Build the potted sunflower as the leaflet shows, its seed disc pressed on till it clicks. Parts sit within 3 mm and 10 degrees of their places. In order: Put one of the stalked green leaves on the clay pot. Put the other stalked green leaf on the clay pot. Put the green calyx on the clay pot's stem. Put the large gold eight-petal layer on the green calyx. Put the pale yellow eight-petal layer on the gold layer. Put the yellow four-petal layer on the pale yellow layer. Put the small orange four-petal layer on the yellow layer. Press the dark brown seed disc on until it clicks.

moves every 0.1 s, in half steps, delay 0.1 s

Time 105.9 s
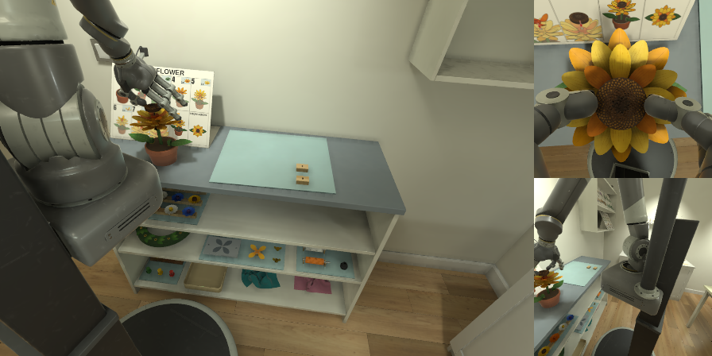C538 R410597467511591540598498479043t500464659i530595676m500530660r470594677e412460374

R503504501t500517492i500502499m500475489r500503499
R503510503501500502500t500518491i500501500m500472487r500502499
R503512501i500500501m500471486r500499500
R500510500t500518491i500499501
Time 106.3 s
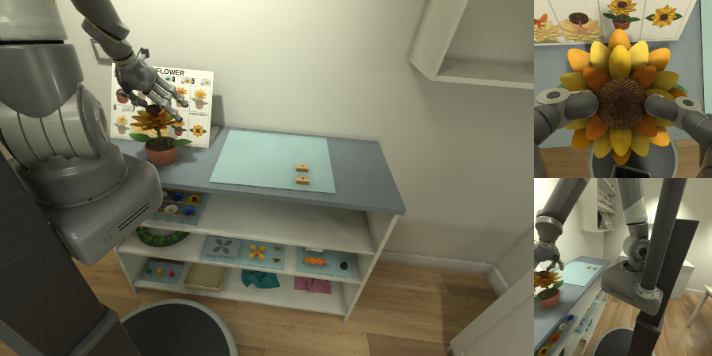C538 R411598467510591540598498479042t500465658i530597676m500530661r470596676e412460376

R500510500m500471485
R500510500
R500510500
R500510500
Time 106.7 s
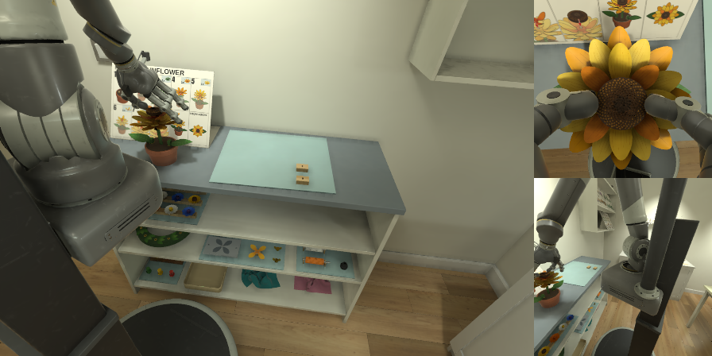C538 R411600467510591541598498479042t500465658i530595676m500530661r470594676e411461377

R500510500
R502512499
R502516499
R502518499
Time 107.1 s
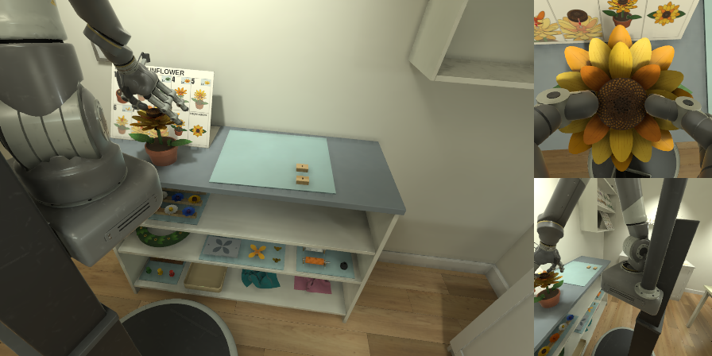C538 R410601467510591541598498479043t500465658i530595676m500531661r470594676e410461378

R502518499t500517493i500499500m500470484
R502520499
R500520500
hold
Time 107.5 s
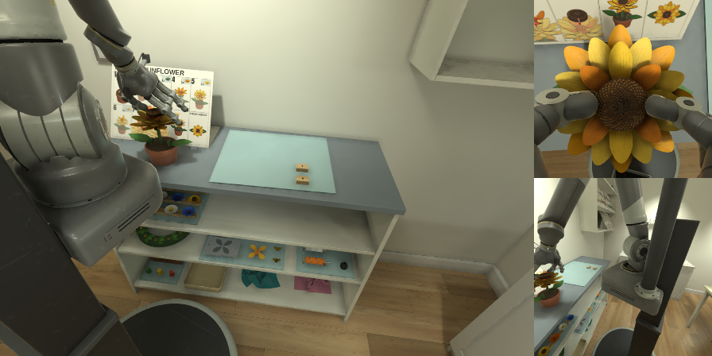C538 R411601467510591541598499479043t500465657i530594677m500531660r470594676e410461378

R502514499
R502508499
R500502500
R500496500500502500500
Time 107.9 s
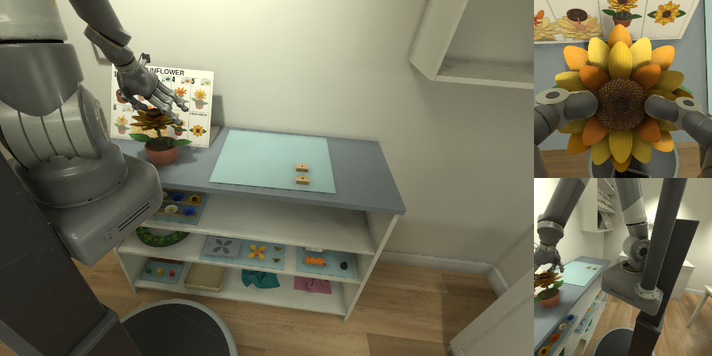C538 R411601467510591541598498479043t500464658i530594677m500530660r470594676e410461378

R500494500
hold
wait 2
R500494500
hold
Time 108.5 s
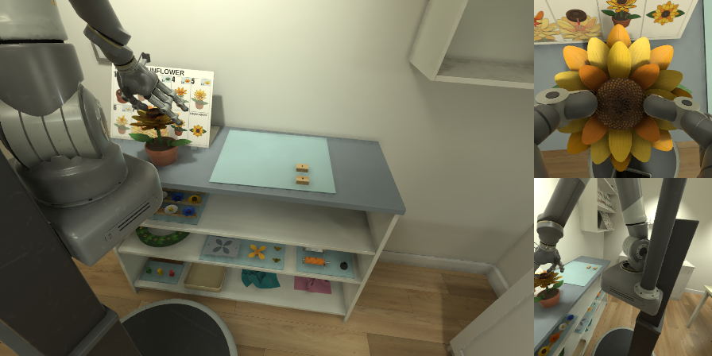C538 R411601467511591541598498479042t500464659i530594677m500529661r470594676e410461377

hold
R500496500t500515494m500478489
R500498500t500505498m500492497
Rt500499501m500501500
Rt500498502m500502500
Rt500496506m500504500
R499498498t500496507m500505500
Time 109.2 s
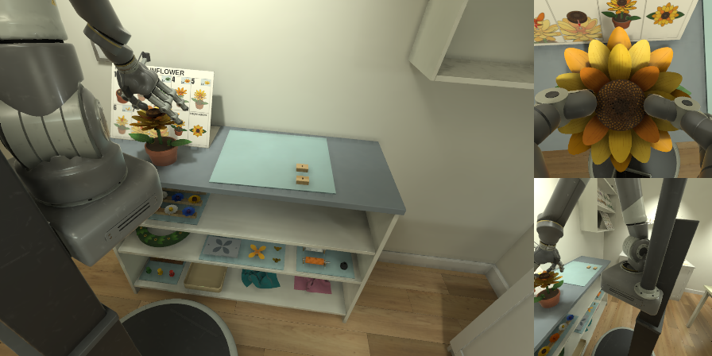C538 R411600468510591541598498479046t500462661i530594677m500531661r470594676e410461377

R499486498t500492513i500515492m500512511r500514493
R501468497501500502500t500495507i500517491r500517491
R503448495499498504500t500497503i500520488r500521488
R499434492499498504500t500498499i500516489r500517488
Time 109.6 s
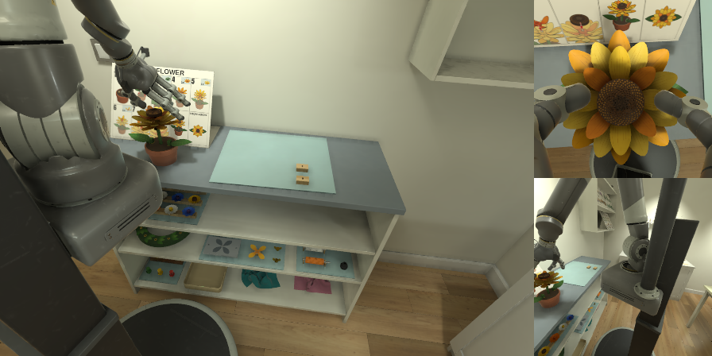C538 R411594467509591541598500479064t500455671i530610668m500543671r470611668e414459371

R496424482t500499499i500513490r500513490
R492422469t500500498i500509493r500506495
R491434459499500498500t500502498r500505496
R490454457499502496500i500502498r500504496
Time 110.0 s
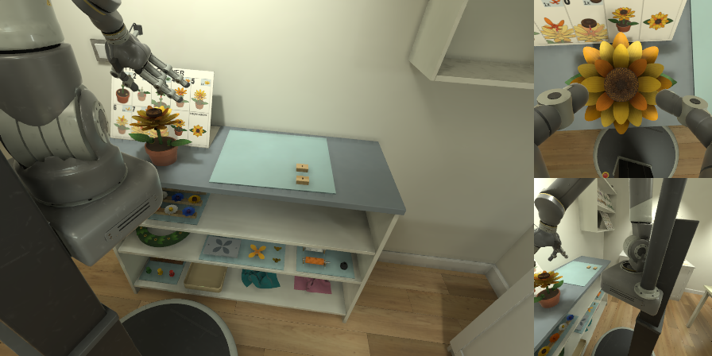C538 R409576460509591541598500479065t500455670i530624657m500543672r470622659e420456354

R493472466499502496500
R494484477499500496500i500501499r500503497
R498492486i500504496r500505496
hold
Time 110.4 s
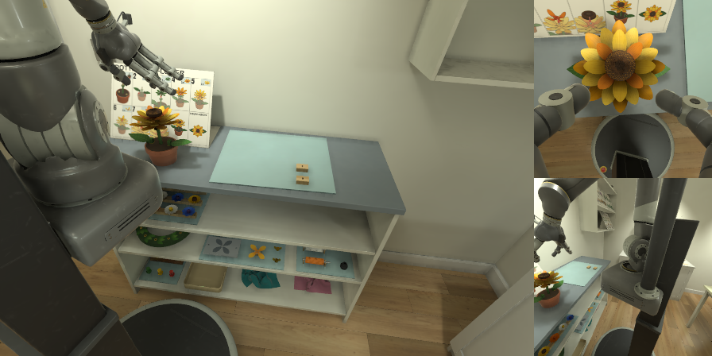C538 R408573455511590541598498479064t500455670i530622659m500543672r470622659e422456347

Ri500504497r500503497
Ri500504496
Ri500502498
hold
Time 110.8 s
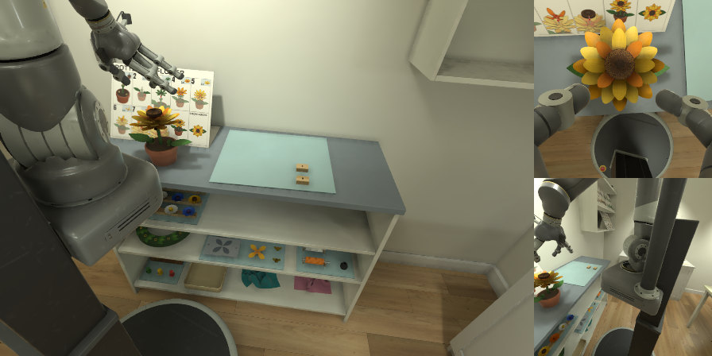C538 R408573455511591541598498479064t500456670i530625656m500543672r470625656e422455347

hold
hold
R499500498
hold
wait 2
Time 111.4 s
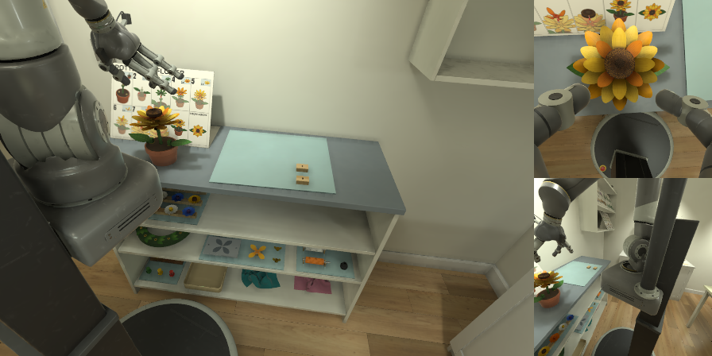C538 R408573455511591541598498479064t500455670i530625657m500543672r470625656e422455347

hold
hold
hold
hold
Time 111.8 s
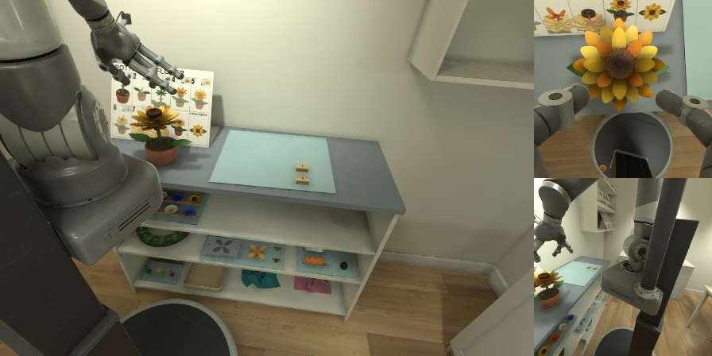C538 R408573455511591541598498479064t500455670i530625657m500543672r470625656e422455347

hold
hold
hold
hold
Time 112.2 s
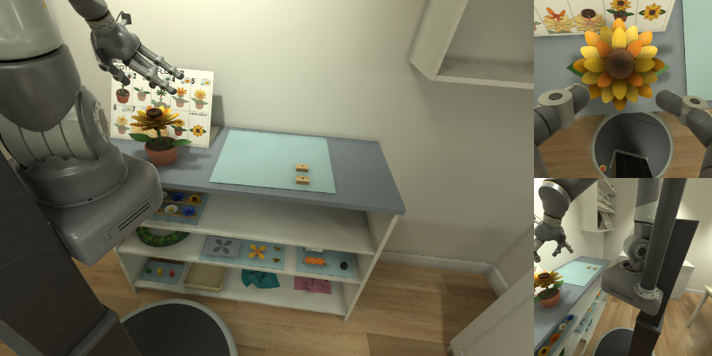C538 R408573455511591541598498479064t500455670i530625657m500543672r470625656e422455347

done
